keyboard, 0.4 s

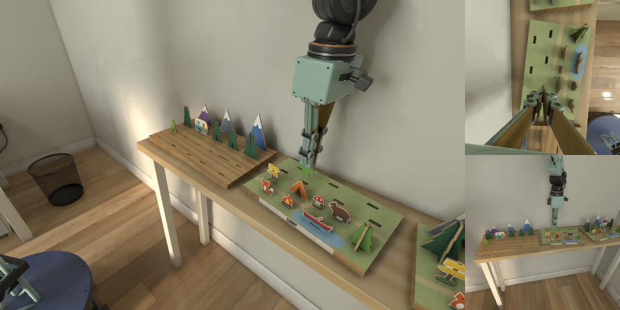R 193 325 495, 0 100 0, -75 0 -66, 3. Camera 1184, 0 54 84, 100 0 0

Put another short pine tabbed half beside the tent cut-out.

> f7 x3
